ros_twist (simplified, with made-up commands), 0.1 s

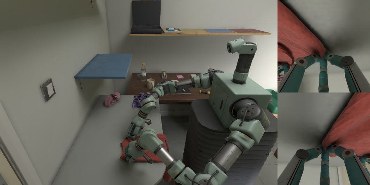R 616 43 808, 47 26 -85, -6 96 26, 2, tips 0 -6 147, 8 8 147, -6 8 148. L 613 204 806, 46 -26 -85, 7 96 -26, 0, tips 0 9 148, 3 -7 146, -6 -4 148. Base. Camera 510 809 1543, 6 -88 -48, -100 -6 -2

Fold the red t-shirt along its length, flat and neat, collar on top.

right_twist: {linear: {x: 0.084, y: -0.013, z: 0.009}, angular: {x: 0.03, y: -0.05, z: 0.00}}
right_gripper: {position: 0.031}
right_thumb: {thumb_x: 0.000, thumb_y: 0.000, thumb_z: 0.000}
right_index: {index_x: 0.000, index_y: 0.000, index_z: 0.000}
right_middle: {middle_x: 0.000, middle_y: 0.000, middle_z: 0.000}
left_twist: {linear: {x: 0.084, y: -0.009, z: 0.007}, angular: {x: -0.02, y: -0.05, z: 0.00}}
left_gripper: {position: 0.034}
left_thumb: {thumb_x: 0.000, thumb_y: 0.000, thumb_z: 0.000}
left_index: {index_x: 0.000, index_y: 0.000, index_z: 0.000}
left_middle: {middle_x: 0.000, middle_y: 0.000, middle_z: 0.000}
cmd_vel: {linear: {x: 0.000, y: 0.000}, angular: {z: 0.00}}
